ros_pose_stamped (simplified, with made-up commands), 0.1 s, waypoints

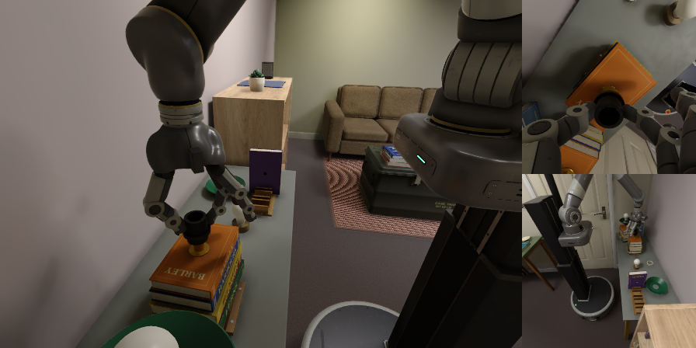R 553 199 234, 0 0 -100, -78 -62 0, 32, tips 0 -28 175, 30 95 176, 0 27 178, -30 95 177. Base. Camera 385 532 510, 13 -88 -46, -99 -16 2
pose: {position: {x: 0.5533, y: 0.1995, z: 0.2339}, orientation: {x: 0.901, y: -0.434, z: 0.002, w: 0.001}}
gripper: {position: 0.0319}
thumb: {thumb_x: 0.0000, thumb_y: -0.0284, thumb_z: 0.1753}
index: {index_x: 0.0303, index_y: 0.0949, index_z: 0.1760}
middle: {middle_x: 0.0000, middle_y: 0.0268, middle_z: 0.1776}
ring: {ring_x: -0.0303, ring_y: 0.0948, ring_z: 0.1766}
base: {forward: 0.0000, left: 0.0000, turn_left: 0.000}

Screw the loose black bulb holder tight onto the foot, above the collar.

pose: {position: {x: 0.5536, y: 0.1997, z: 0.2340}, orientation: {x: 0.875, y: -0.485, z: 0.002, w: -0.002}}
gripper: {position: 0.0355}
thumb: {thumb_x: 0.0000, thumb_y: -0.0312, thumb_z: 0.1753}
index: {index_x: 0.0303, index_y: 0.0948, index_z: 0.1761}
middle: {middle_x: 0.0000, middle_y: 0.0291, middle_z: 0.1777}
ring: {ring_x: -0.0303, ring_y: 0.0954, ring_z: 0.1760}
base: {forward: -0.0001, left: 0.0000, turn_left: 0.000}
